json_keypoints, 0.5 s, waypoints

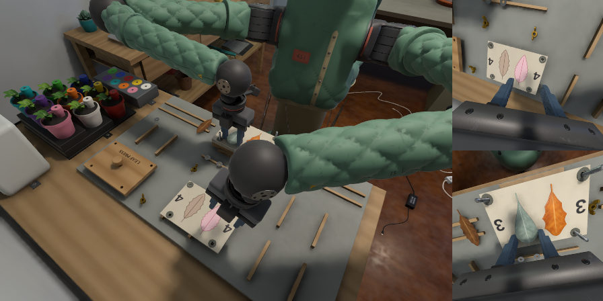R 582 -150 60, 0 0 -100, 19 98 0, 42. L 843 -59 111, -5 -27 -96, 17 95 -28, 56. Camera 1068 39 598, -60 -26 -75, -40 92 0
{"right": {"points": [581.9, -150.7, 180.5, 575.9, -180.8, 60.4, 587.6, -120.1, 60.5]}, "left": {"points": [848.9, -26.5, 226.0, 849.4, -23.2, 100.2, 836.5, -94.9, 121.2]}}

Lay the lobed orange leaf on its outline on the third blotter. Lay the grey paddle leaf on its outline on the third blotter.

{"right": {"points": [581.3, -149.4, 179.5, 575.2, -182.2, 59.7, 587.6, -117.6, 59.4]}, "left": {"points": [848.7, -26.3, 226.2, 849.2, -23.0, 100.4, 836.3, -94.7, 121.3]}}
